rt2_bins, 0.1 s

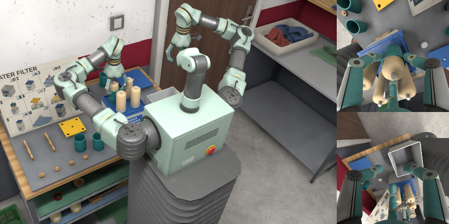R 451 -285 1158, 0 0 -100, -64 77 0, 54, tips 0 -35 147, 30 17 146, -30 17 146. L 511 34 1047, 0 0 -100, 100 3 0, 53, tips 0 35 146, 29 -17 146, -30 -17 146. Base. Camera -574 601 2065, 56 -47 -68, -56 -82 11

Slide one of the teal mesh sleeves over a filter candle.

0 128 128 128 128 128 128 159 128 128 128 128 128 128 128 128 128 128 128 141 128 128 128 154 128 128 128 129 127 128 127 128 128 128 128 128
